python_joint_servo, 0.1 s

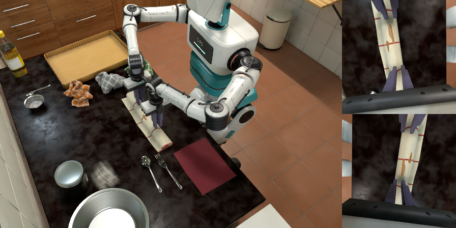R joints 96 20 -102 95 -85 80 -22, 447 -48 815, -1 0 -100, 100 9 -1, 15. L joints 93 35 -98 106 91 -83 -14, 431 126 815, 0 0 -100, -100 -9 0, 16. Torso joints 274. Base. Camera 755 910 1897, -29 -57 -77, -89 45 0
right.servo_j([1.674, 0.342, -1.776, 1.651, -1.479, 1.395, -0.376])
right.gripper.move(0.015)
left.servo_j([1.627, 0.604, -1.717, 1.850, 1.586, -1.450, -0.243])
left.gripper.move(0.016)
torso.move(0.274)
base.move(0.000, 0.000, 0.000)

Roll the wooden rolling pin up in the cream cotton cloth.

right.servo_j([1.669, 0.339, -1.779, 1.650, -1.484, 1.389, -0.373])
left.servo_j([1.621, 0.604, -1.720, 1.849, 1.580, -1.445, -0.251])
